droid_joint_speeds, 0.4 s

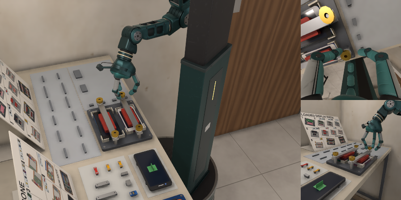R joints -76 -20 117 16 -59 155, 115 248 70, 0 1 -100, 12 -99 -1, 46, tips 0 -33 153, 26 15 152, -26 15 152. Torso joints 825. Base. Camera -661 1200 1030, 43 -64 -63, -82 -58 3

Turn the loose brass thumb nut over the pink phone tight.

[-0.09, 0.32, -0.24, 0.01, -0.09, -0.01, 0.71, 0.000, 0.002, 0.000, 0.000, 0.000, 0.000, 0.000, 0.000, 0.000, 0.000, 0.000, 0.000, 0.000]
